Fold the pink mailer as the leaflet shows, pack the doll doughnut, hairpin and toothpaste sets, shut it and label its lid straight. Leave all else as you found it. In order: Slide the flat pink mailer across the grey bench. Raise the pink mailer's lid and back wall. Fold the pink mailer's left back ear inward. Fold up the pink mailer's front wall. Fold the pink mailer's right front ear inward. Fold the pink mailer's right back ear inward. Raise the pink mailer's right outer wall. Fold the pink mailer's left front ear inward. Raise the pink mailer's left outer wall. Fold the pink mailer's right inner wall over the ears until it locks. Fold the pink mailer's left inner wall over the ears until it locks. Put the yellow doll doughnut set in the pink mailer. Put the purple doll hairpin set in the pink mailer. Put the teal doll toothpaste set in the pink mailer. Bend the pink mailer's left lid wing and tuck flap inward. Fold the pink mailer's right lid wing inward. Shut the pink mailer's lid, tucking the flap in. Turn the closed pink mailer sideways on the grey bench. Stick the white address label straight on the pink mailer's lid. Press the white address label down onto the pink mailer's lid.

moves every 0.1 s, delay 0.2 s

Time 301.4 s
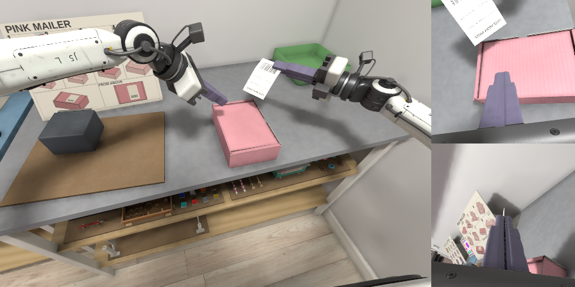C548 R542572391421504561531589534000e619569278 L504586365559573536536516408000e410532289 E491549

hold
R499501498500502500500 L499500500
R492506487500509500500 L495500499
R484510475500517499500 L490500498
R480511468501521499500 L488499498499501500500
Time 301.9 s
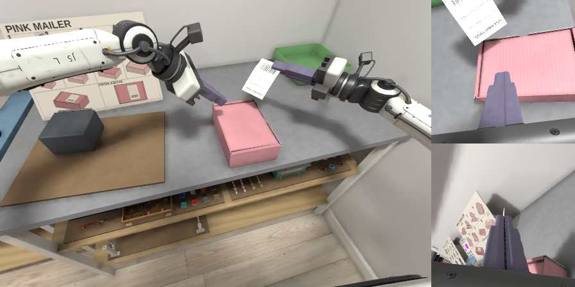C548 R540573389425504566533589532000e621569275 L503586364559573536536516408000e409532289 E491549

R479511467501522500500e506498490 L488499498
R480512468501522500500e494517496 L488500499
R481513469500522500500e482535499 L489500499499500500500
R484513471500520500500e473542502 L489500499
R491507483500512500500 L493500499
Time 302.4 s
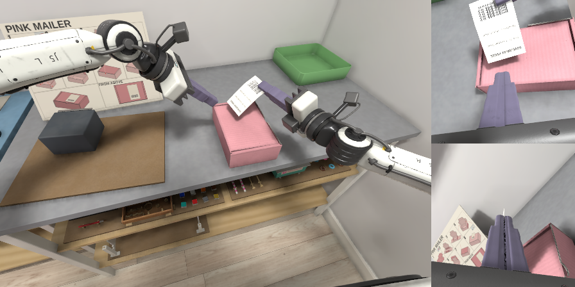C548 R529580370458504591544588516000e621574269 L497586363559573534535515408000e404533287 E491549

R497501495500505500500 L498500499500501500500
R500500501
hold
hold
hold
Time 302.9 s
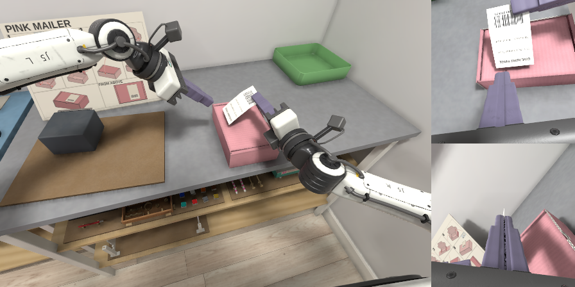C548 R527582366469504595546588511000e616582270 L495585363559573534534515407000e403533286 E491549

hold
R500499501
hold
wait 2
R500507499
R500514499
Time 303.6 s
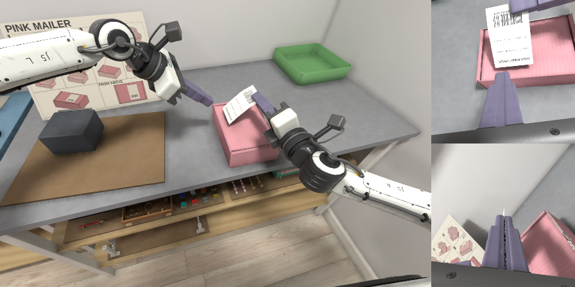C548 R527581366469504595546588511000e616582270 L495585363559573534535515407000e403533286 E491549

R502516500500499499500
R504516501
R507515501501500498500
R507515501501500497500 L503502501
R507515502501500496500 L517511504
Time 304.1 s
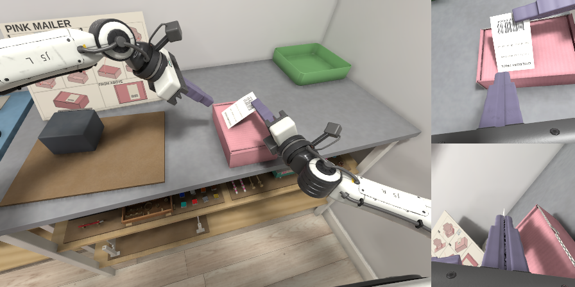C548 R528589366468504595546588512000e616584267 L495585363559573534535515407000e403533286 E491549

R505515502501500494500 L531522507
R503514501502500491500 L537527508
R501512500502500490500 L534525508
R500507500501500494500 L521520504
L507514502
